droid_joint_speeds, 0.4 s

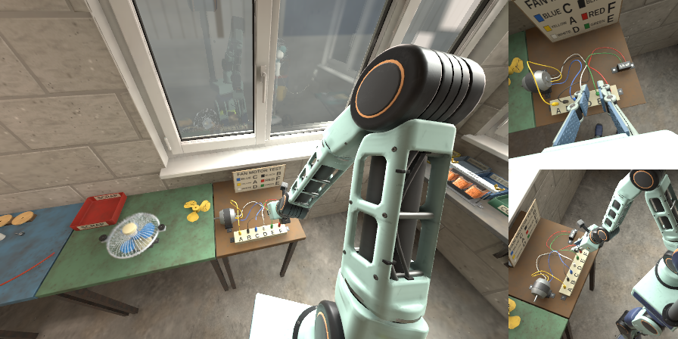R joints 0 31 20 142 16 -22 -26, 433 147 928, 46 19 -87, 39 -92 1, 22. Torso joints 440. Base. Camera 1 151 1582, 72 14 -68, 19 -98 0

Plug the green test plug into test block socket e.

[-0.15, -0.24, -0.14, 0.00, 0.18, 0.38, -0.07, 0.84, 0.000, 0.000, 0.000, 0.000]
